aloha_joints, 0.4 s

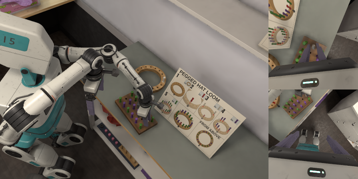R joints 149 10 -112 77 -32 98 -120, 372 -25 316, 0 0 -100, 0 -100 0, 128. L joints 101 11 -100 58 98 -81 35, 620 73 56, 17 -3 -98, -19 -98 0, 27. Torso joints 212. Base. Camera 590 -592 1178, -6 61 -79, 98 19 8
[1.765, 0.197, -1.751, 1.017, 1.704, -1.410, 0.620, 0.21, 2.607, 0.167, -1.951, 1.347, -0.560, 1.705, -2.099, 1.00, 0.212, 0.000, 0.000, 0.000]

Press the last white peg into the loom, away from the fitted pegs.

[1.765, 0.197, -1.751, 1.017, 1.704, -1.411, 0.619, 0.00, 2.607, 0.167, -1.951, 1.347, -0.560, 1.705, -2.099, 1.00, 0.212, 0.000, 0.000, 0.000]
